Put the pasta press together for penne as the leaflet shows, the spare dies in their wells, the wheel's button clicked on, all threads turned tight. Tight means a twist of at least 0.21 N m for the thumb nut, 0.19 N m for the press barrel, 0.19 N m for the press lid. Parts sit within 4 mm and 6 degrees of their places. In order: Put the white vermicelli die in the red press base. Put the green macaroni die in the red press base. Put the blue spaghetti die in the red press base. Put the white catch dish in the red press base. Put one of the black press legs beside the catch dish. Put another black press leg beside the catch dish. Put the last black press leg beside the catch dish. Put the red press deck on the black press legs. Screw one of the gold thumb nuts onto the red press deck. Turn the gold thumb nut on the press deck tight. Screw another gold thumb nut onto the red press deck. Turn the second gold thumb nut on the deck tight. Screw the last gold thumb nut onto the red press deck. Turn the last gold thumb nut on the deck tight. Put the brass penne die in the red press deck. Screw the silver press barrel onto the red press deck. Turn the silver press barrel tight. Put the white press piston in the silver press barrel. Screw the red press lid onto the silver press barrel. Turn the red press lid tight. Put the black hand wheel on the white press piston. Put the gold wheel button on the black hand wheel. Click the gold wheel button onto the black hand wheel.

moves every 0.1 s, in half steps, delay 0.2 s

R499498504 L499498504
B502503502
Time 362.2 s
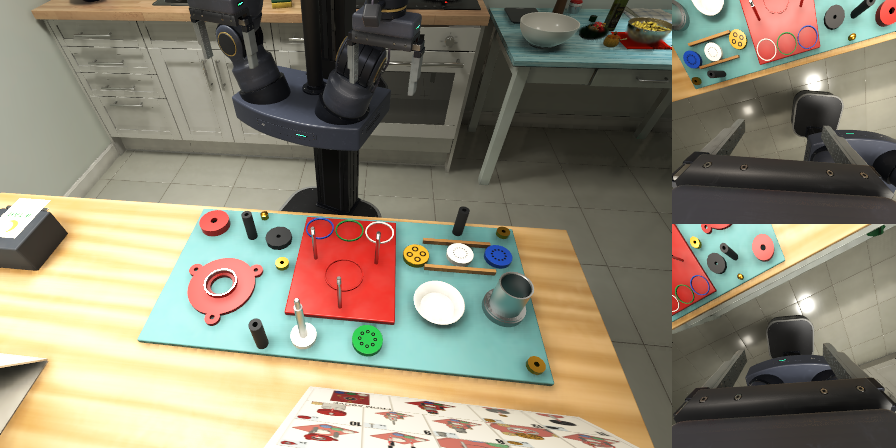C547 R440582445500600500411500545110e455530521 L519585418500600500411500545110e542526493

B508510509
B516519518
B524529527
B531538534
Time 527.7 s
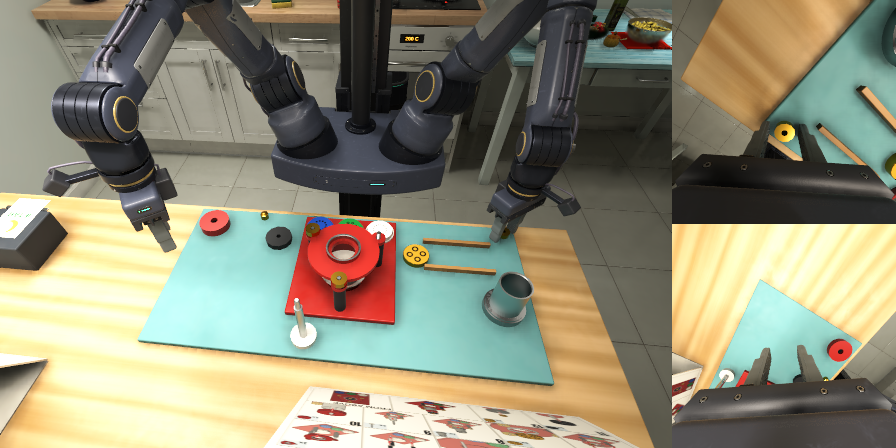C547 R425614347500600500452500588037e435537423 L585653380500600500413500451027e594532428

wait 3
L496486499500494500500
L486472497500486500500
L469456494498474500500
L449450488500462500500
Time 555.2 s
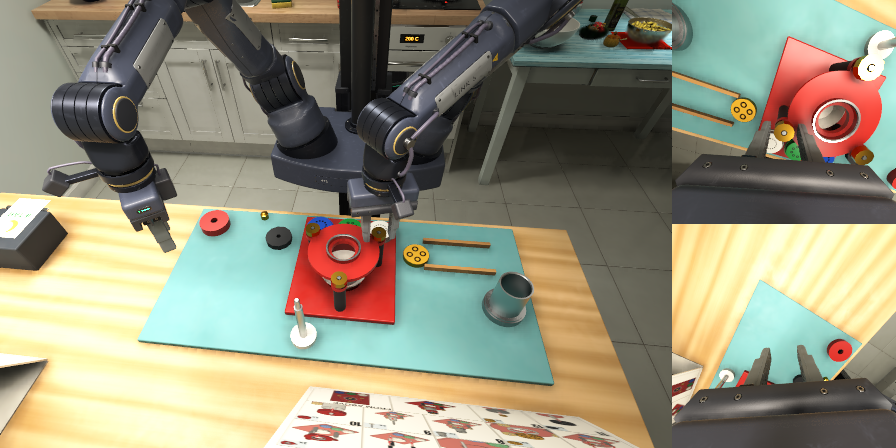C547 R425614347500600500452500588037e435537423 L515630360500600500406500466037e573539402

L502498502498470500500
hold
hold
hold
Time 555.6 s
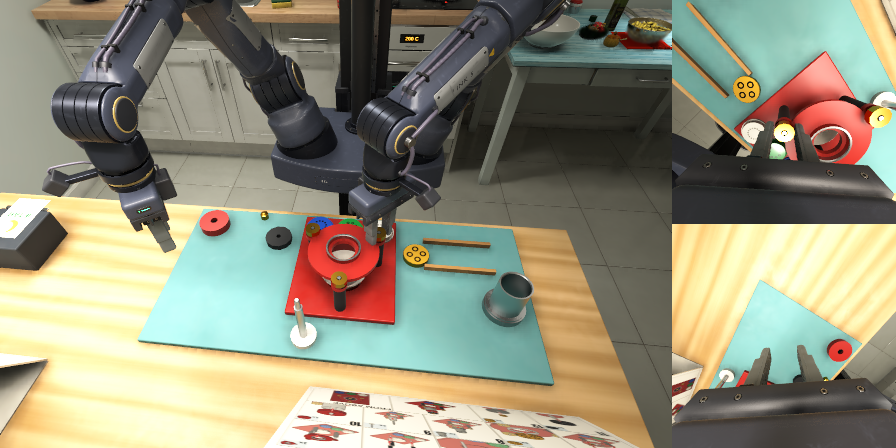C547 R425614347500600500452500588037e435537423 L515630360500600500422500438025e572538404

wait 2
L502498502500550500500
L502500502500598500500
L502500502500618500500e523522476
L502500502500620500500
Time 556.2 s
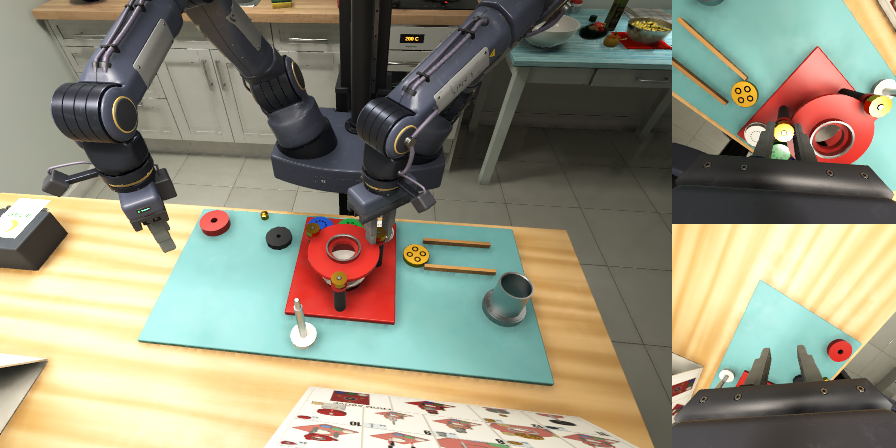C547 R425614347500600500452500588037e435537423 L515630360500600499406500467025e573539403

L502500502500620500500
L502500502500620498500
L502500502500622498500e521528478
L502500502500622498500
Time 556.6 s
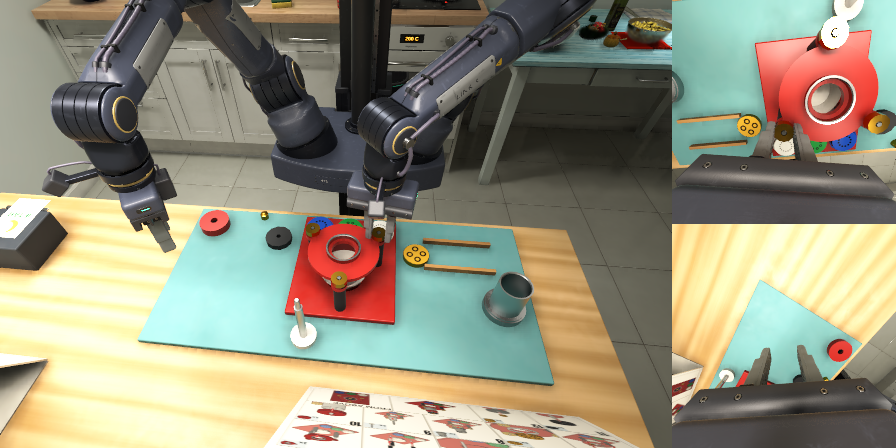C547 R425614347500600500452500588037e435536423 L515630360500600500413500550025e578543399

L502500502500622498500
L502500502500618500500
L502500502500620500500e519530477
L502500502500620500500
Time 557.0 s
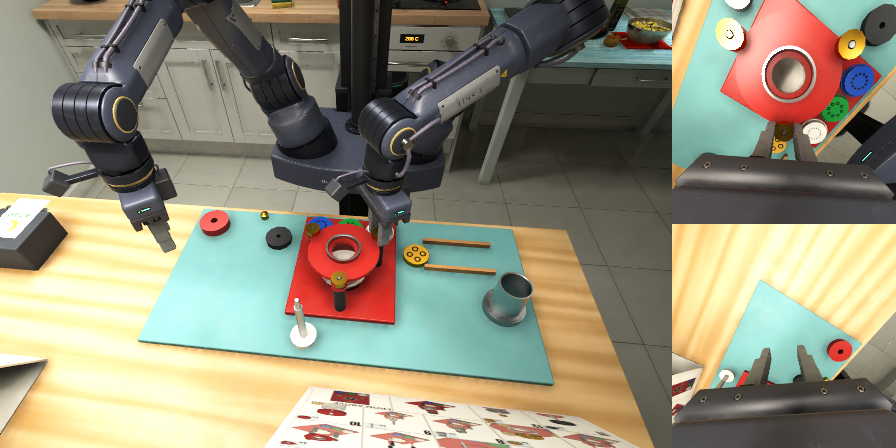C547 R425614347500600500452500588037e435537423 L515630360500600500483500598025e582548395

L502500502500620500500
L502500502500622500500e514534478
L502500502500620500500
L502500502500618500500
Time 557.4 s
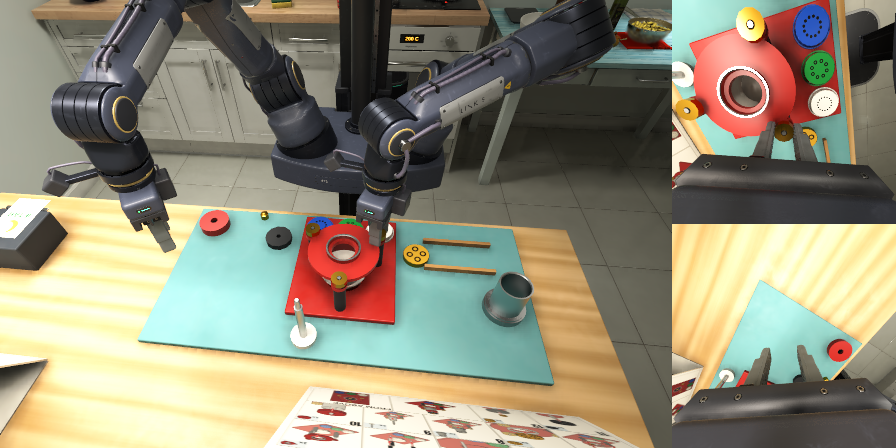C547 R425614347500600500452500588037e435536423 L515630360500600500555500583025e585553392

L502500502500620500500e512536480
L502500502500622500500
L502500502500620500500e510538480
L502500502500618500500
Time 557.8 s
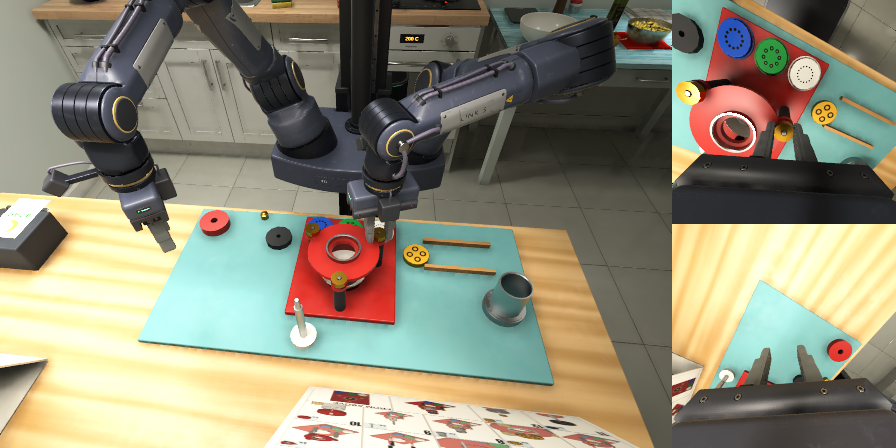C547 R425614347500600500452500588037e435537423 L515630360500600500600500501025e588561387

L502500502500606500500
L502500502500592500500e505528487
L502500502500568500500
L502500502500548500500
